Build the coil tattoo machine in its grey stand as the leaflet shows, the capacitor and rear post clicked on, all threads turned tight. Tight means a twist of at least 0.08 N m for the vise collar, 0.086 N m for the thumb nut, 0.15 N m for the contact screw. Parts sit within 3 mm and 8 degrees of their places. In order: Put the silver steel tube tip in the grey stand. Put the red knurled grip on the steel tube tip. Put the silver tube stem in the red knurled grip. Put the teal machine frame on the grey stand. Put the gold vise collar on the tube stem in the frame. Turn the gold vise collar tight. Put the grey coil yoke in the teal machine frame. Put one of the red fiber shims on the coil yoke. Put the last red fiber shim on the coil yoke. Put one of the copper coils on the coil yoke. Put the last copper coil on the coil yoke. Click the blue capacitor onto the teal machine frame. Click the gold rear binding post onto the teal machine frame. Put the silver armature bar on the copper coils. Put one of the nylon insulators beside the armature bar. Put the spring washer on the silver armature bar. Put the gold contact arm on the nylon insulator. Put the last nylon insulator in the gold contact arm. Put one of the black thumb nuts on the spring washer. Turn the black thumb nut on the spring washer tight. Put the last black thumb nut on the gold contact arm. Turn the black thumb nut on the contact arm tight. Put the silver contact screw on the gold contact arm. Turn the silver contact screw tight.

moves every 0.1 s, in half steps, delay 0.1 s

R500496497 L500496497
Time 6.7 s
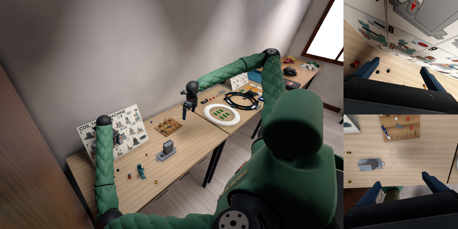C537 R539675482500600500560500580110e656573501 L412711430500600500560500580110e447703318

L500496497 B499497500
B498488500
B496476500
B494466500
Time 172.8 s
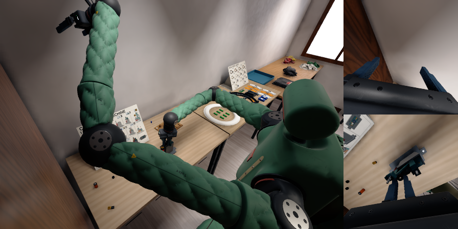C537 R501708440490599498593510534016e594655531 L394543443415547524538524590110e462584324

hold
hold
hold
hold
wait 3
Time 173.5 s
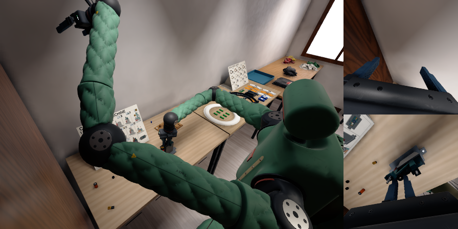C537 R501708440490599498593510534016e595655531 L395543443415547524538524589110e462584324

R500498500
R500500503
R500500503
R500500500
R500502497
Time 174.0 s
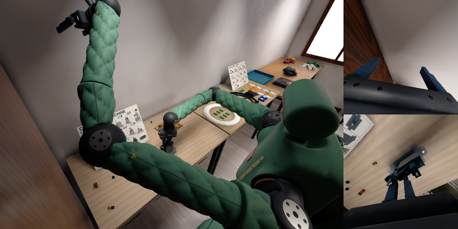C537 R501708441490599498593510534016e595655531 L395543443415547524538524589110e462584324

R500506497
R500504497
hold
R503498497
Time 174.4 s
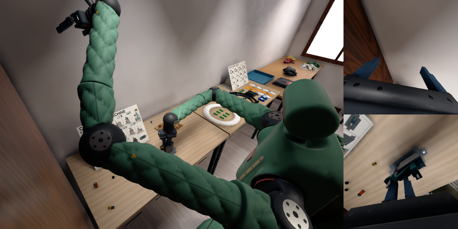C537 R500710441490599498593510534016e595656531 L395543443415547524538524589110e462584324

hold
hold
R500498497500498500504
hold
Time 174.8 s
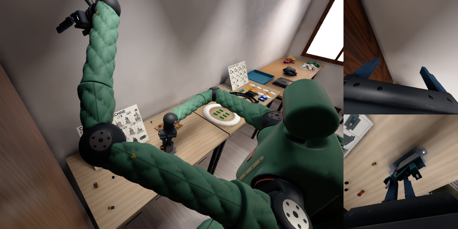C537 R501710441490599498593510534016e595656531 L395543443415547524538524589110e462584324

hold
hold
hold
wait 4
R502490493
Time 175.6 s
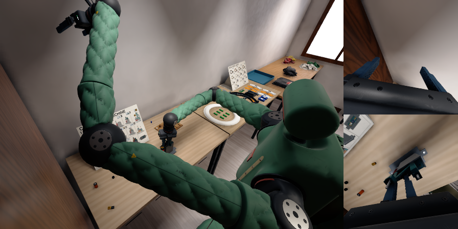C537 R501710441490599498593510535020e595656531 L395543443415547524538524589110e462584324

R504484489
R505482488
R511480491
R535474495500504500500
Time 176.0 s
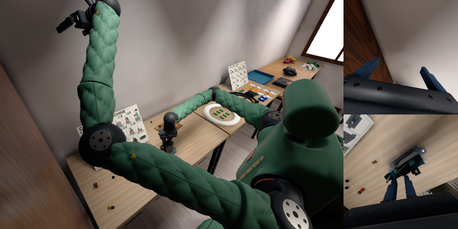C537 R501707440490599498593510535020e595655531 L394543443415547524538524589110e462584324

R561468502500510500500
R578466516497530500500
R582468531496550498500
R574476543495560497500e579484521
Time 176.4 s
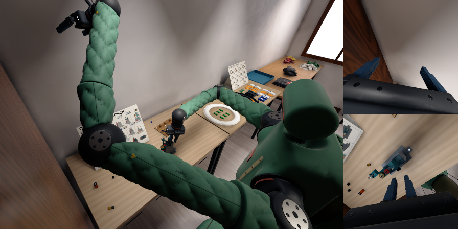C537 R515701443490599498598510519020e604653534 L395543443415547524538524589110e462584324

R560484551495566497500
R548492556493568495500
R542496561495570494500
R534500563496566495500
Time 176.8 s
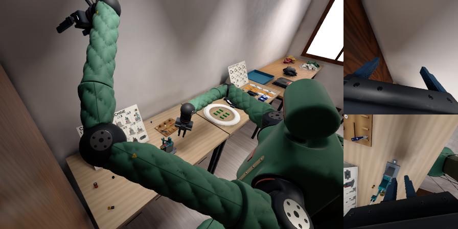C537 R528698455492600498595507468020e624650539 L395543443415546524538524589110e462584324

R529502567497568497508
R525506565496570498500
R520508566496570498500e552488501
R513510567497568497500
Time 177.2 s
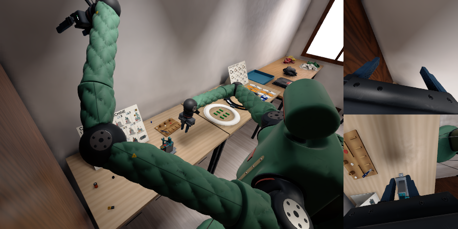C537 R534700470493600499566503425028e640648541 L395543443415546524538524589110e462584324

R509512568497568497500
R506516567497568497500
R503516567497568497500
R499518568497568497500
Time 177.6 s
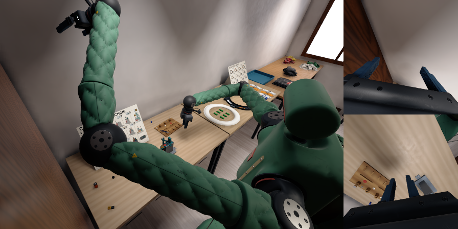C537 R535703485495600499520500402028e651646541 L395543443415547524538524589110e462584324

R495520569499570498500
R492522569500568497500
R489524569500568497500
R482526566500566497500e486506501
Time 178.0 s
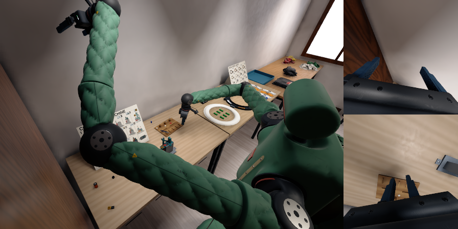C537 R534709501497600499467498406028e655647540 L395543443415547524538524589110e462584324

R476530569500566497500
R470532568502564499500
R466536566502564499500
R455542562502560499500
